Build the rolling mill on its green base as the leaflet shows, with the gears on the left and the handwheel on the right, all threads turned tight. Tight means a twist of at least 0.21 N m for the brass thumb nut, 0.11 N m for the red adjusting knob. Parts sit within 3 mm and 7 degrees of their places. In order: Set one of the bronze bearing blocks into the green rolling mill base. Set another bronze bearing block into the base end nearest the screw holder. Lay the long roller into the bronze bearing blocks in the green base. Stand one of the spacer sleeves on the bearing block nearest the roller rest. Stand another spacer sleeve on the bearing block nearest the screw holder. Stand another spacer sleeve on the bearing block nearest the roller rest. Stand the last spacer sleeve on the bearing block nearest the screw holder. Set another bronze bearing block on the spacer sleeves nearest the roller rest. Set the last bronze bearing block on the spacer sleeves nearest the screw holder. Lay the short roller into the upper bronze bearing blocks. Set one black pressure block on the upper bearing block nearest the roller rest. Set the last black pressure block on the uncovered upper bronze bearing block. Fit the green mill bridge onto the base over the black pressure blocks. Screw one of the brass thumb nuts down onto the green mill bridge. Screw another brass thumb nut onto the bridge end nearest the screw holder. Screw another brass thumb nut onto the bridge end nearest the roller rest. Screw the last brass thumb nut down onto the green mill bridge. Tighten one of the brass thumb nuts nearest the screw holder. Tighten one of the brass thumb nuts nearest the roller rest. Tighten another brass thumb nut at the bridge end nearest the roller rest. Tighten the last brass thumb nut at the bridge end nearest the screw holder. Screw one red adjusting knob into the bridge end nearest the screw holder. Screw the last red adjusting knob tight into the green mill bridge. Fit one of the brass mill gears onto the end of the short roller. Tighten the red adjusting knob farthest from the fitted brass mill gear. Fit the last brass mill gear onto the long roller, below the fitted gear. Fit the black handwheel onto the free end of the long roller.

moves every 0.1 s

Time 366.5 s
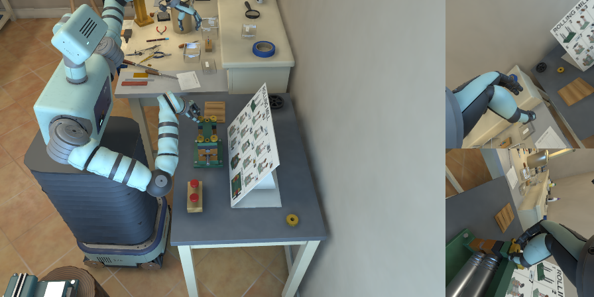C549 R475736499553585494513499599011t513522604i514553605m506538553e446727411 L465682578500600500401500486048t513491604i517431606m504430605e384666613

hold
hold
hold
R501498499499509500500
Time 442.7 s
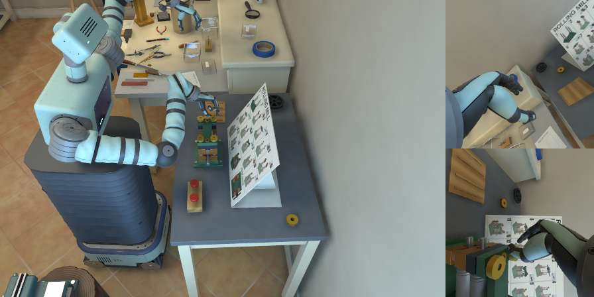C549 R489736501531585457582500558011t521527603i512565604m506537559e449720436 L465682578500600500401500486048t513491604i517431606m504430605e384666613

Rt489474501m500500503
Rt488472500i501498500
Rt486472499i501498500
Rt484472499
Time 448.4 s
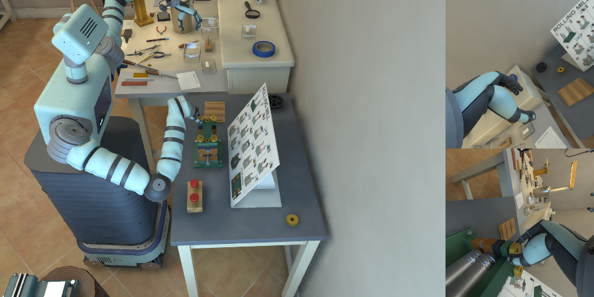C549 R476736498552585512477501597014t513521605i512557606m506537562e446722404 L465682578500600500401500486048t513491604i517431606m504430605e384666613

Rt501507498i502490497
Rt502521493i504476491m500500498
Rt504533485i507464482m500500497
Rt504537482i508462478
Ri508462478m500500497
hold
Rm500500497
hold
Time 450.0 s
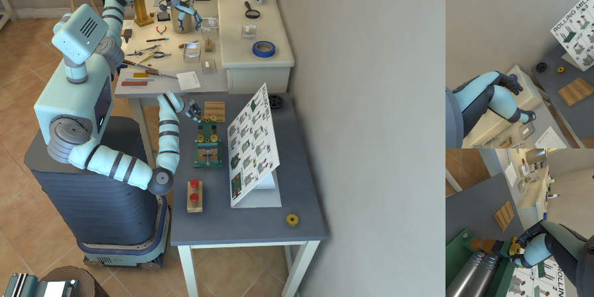C549 R476737499552585492517499599012t507522604i514554605m506538553e448723410 L465682578500600500401500486048t513491604i517431606m504430605e384666613

hold
Rt512538481i506465480
hold
R500498498500502500500
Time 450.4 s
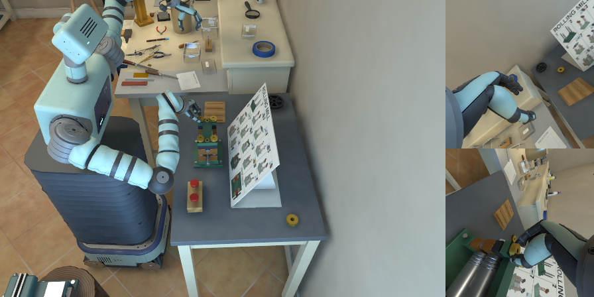C549 R476737499552585491518500598012t508521604i514554605m506538553e448723411 L465682578500600500401500486048t513491604i517431606m504430605e384666613

R500498498500509500500t512539480
R503499498499514500500
R503499498499510500500
Rt498527485i507465479
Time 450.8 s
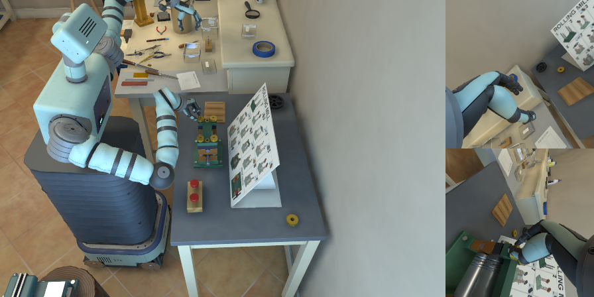C549 R475737500550585483532500595001t522531602i514551605m506538553e448723415 L465682578500600500401500486048t513491604i517431606m504430605e385666613

R504498495500502499500t496526486
hold
Rt496527485
R500499498500500500500
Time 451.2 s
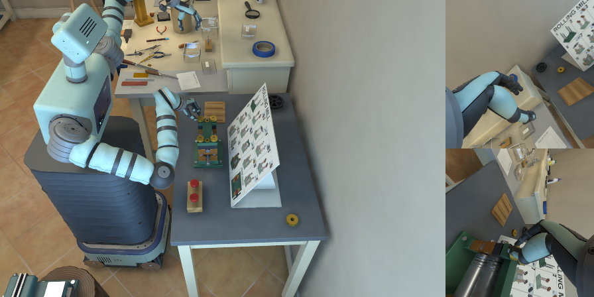C549 R475737500550585483533500595001t521531602i514551604m506538553e449723415 L465682578500600500401500486048t513491604i517431606m504430605e385665613

hold
hold
hold
R499498499500500500500
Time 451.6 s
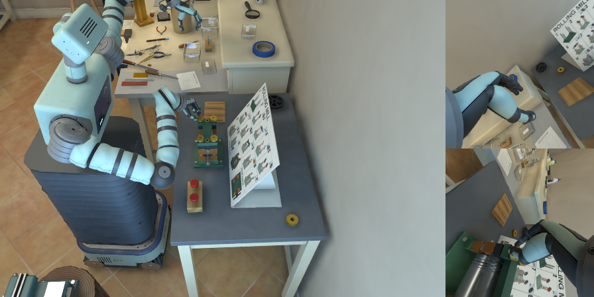C549 R474737500549585483533500595001t521531602i513550604m506538553e449723416 L465682578500600500401500486048t513491604i517431606m504430605e385666613

hold
Rt497525485i507467479
Rt498516491i507470481
R499498494t497515490i506472481
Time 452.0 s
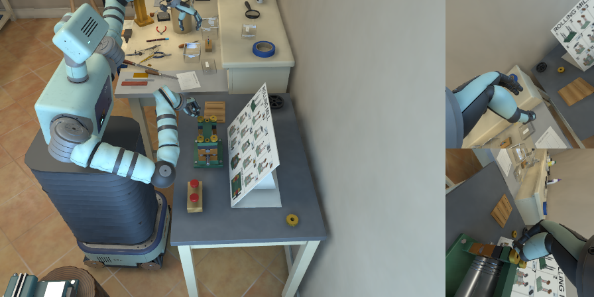C549 R474737501549586484532500595000t521544597i514545604m506538553e449723416 L465682578500600500401500486048t513491604i517431606m504430605e384666613

Rt498513491i506472481
Rt496504497i504481490m500500502
Rt493484505i500502500m500500504
Rt492472506i498518502m500498507
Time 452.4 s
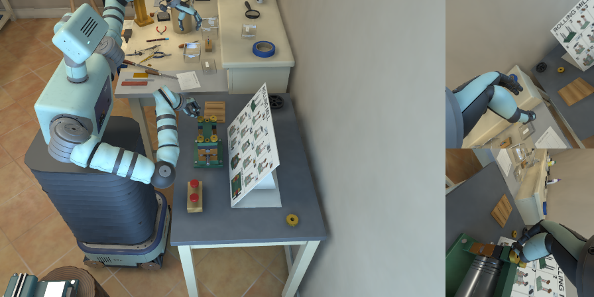C549 R474737501549586484532499595000t519539599i514547604m506537556e449723416 L465682578500600500401500486048t513491604i517431606m504430605e385666613

Rt494473505i498521502m499499507
Rt493472505i499519502
Rt493480502i500507500
Rt498495501i500500499m500500502
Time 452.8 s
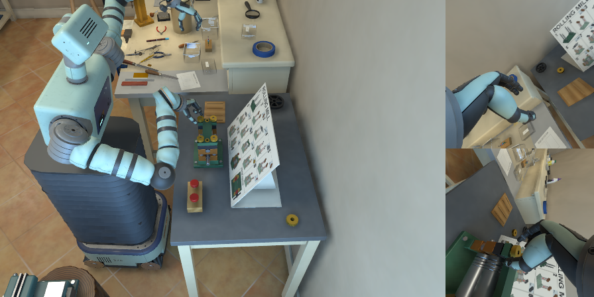C549 R475737499549585483533500595028t512511604i513566606m505536561e448723416 L465682577500600500401500486048t513491604i517431606m504430605e385666613

Rt500502500m500500501
Ri500498500
Rt500503500
hold
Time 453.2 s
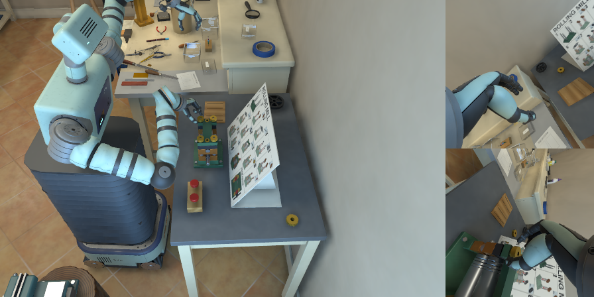C549 R474737500549585483532500595024t513514604i513564606m505536562e449723416 L465682578500600500401500486048t513491604i517431606m504430605e384666613

hold
hold
hold
R503498494499484499500
R507498489499468498500
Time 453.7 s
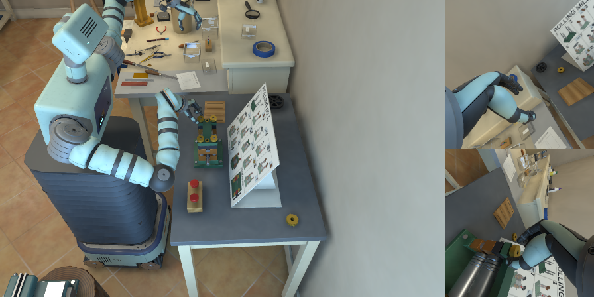C549 R476737499552585491516501599023t513515604i513564606m505536562e448722413 L465682578500600500401500486048t513491604i517431606m504430605e384666613

R506498488500463499500
R504498491501462500500e494498476
R503498494501461500500e496499486
R501498496501464499500
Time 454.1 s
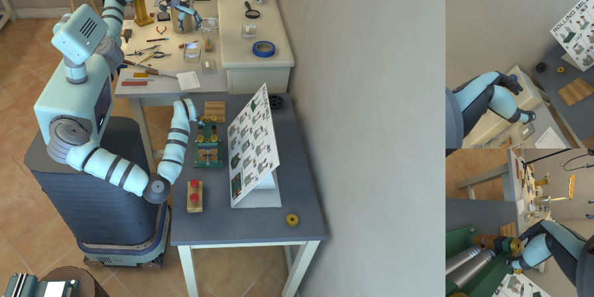C549 R477737497550585518466500594024t513515604i512565606m505536562e446721402 L465682577500600500401500486048t513491604i517431606m504430605e384666613

R500498498501479499500i500498499
R500497499501493500500
R499498498i500497499
hold
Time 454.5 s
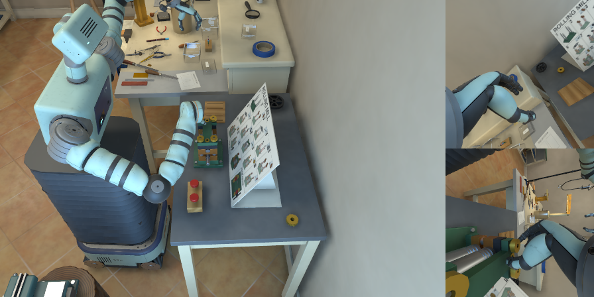C549 R478736497546584529448499586024t513515604i512565605m505536562e446721401 L465682578500600500401500486048t513491604i517431606m504430605e384666613

hold
hold
Ri501496500
hold
hold
Ri501495500
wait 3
Ri500495499
Ri500494499
hold
hold
Rt500504500i500499500
Ri501500500
Rt500504500i501500500
Rt500504500
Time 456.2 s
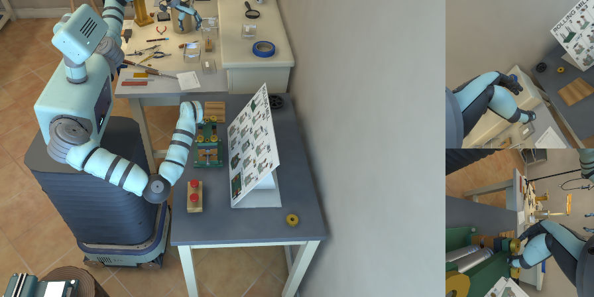C549 R478736496546584528448499586020t513518604i513566605m505536562e446721401 L465682578500600500401500486048t513491604i517431606m504430605e384666613

Ri499500500
Rt500503500i499500500
Rt500503500
Rt500503500
Rt500503500
Rt500503500
hold
Rt500502500
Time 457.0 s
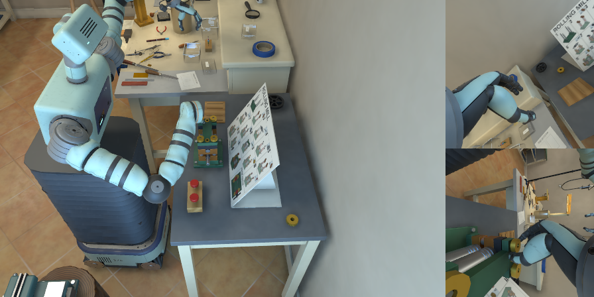C549 R478736497546584528448499586014t513525604i512567605m505536562e446721401 L465682578500600500401500486048t513491604i517431606m504430605e384666613

Rt500502500
Rt500502500
Rt500502500
Rt500502500
Rt499502500
Rt499503500
hold
Rt501511496i502486498m500500499
Rt503524488i504471492m500500497
Rt505534479i505462484
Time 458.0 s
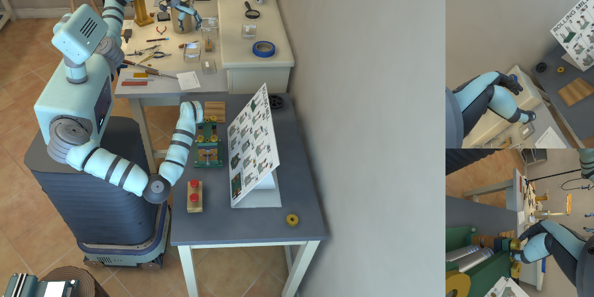C549 R478736497546584528448499586008t513530604i513564605m505536561e446721401 L465682578500600500401500486048t513491604i517431606m504430605e384666613

Rt505533480m500500497
R498498499t505533480i504463484m500500497
hold
Rm500500497
hold
R498499499499504499500
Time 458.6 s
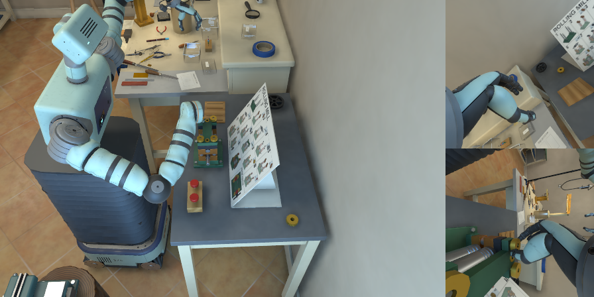C549 R478736497546584528448499586007t513531604i514564605m505536556e446721401 L465682578500600500401500486048t513491604i517431606m504430605e384666613

R498499500499512499500t506534480m501500498
R498498501500517500500
R497498501500518500500
R496498500500518500500m500501499
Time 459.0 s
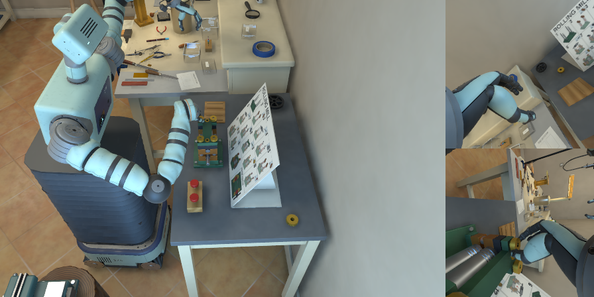C549 R478736497551584519466500594006t512531604i514562605m506536554e447720401 L465682578500600500401500486048t513491604i517431606m504430605e384666613

R497498501500519500500
R497498501500515500500
Rt510534479i503466485m500501499
R495497500500501500500
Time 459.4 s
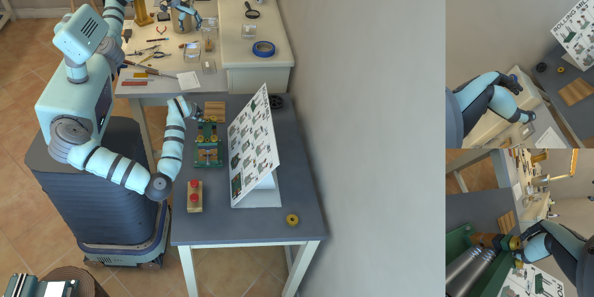C549 R479737497553584506489500599003t510533603i514559604m506538553e447720403 L466682578500600500401500486048t513491604i517431606m504430605e384666613

hold
hold
R497497499500500500500
hold
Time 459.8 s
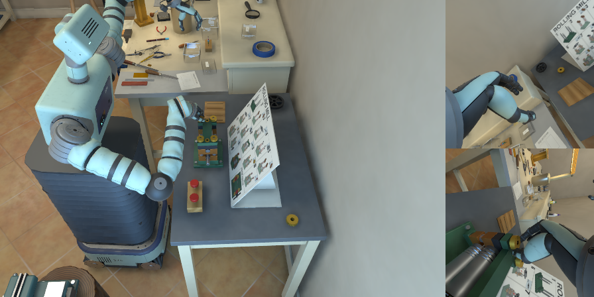C549 R480737497554584505490500599000t511537602i513557604m506538552e447720403 L465682578500600500401500486048t513491604i517431606m504430605e384666613

Rt506529482i505468485
hold
Rt507519488i505474486
Ri505472485
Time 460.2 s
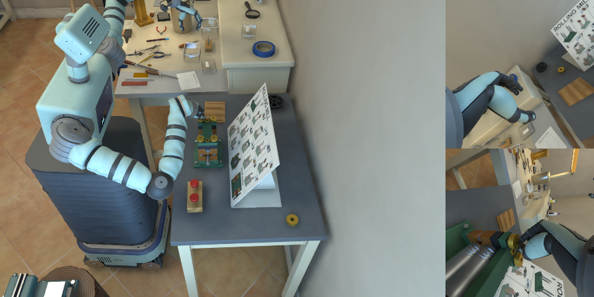C549 R480737497554584505490500600000t510549597i514551603m506539552e447720403 L465682578500600500401500486048t513491604i517431606m504430605e384666613

Rt506518489
Rt507517488i506473485
Rt506510492i505478489m500499501
Rt504489502i502494498m500498505
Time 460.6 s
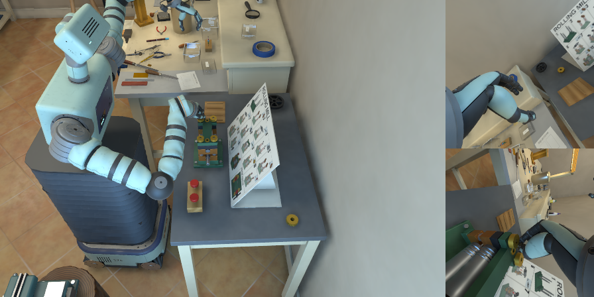C549 R480737497554584505490500600000t509549597i513552604m506539553e447720403 L465682578500600500401500486048t513491604i517431606m504430605e384666613

Rt502469506i501510503m500498508
Rt502464506i500514503m499498509
Rt503463506i500512502
R499501498t506471503i500507500m500500503
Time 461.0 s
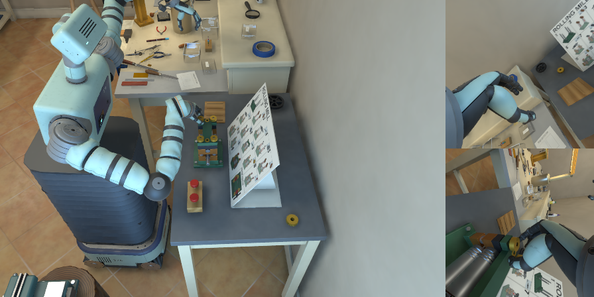C549 R478736496554584506490500599026t511513603i513566607m505536562e447720403 L464682577500600500401500486048t513491604i517431606m504430605e384666613

Rt502493501i500502499
Rt501504501i500498499
Rt499508500
Ri500498500
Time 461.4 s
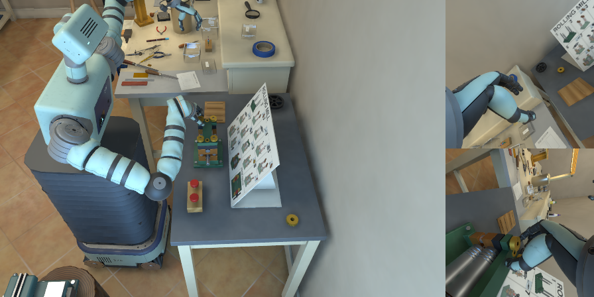C549 R479737497554584506489500599026t513513604i513565606m505537562e447720403 L465682578500600500401500486048t513491604i517431606m504430605e384666613

Rt500503501i500498500
Rt500502501
hold
R494499501
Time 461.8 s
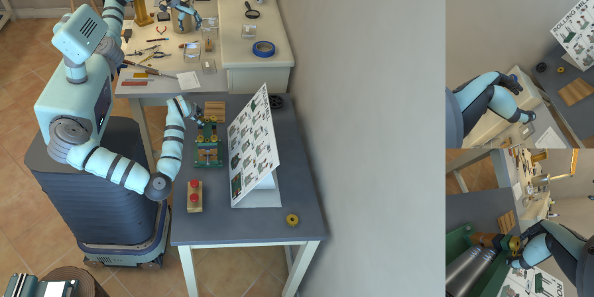C549 R478737497554584506489500599023t513515605i513564606m505537563e447720403 L465682578500600500401500486048t513491604i517431606m504430605e384666613

R487498504500499501500
R488498503
hold
R498499499
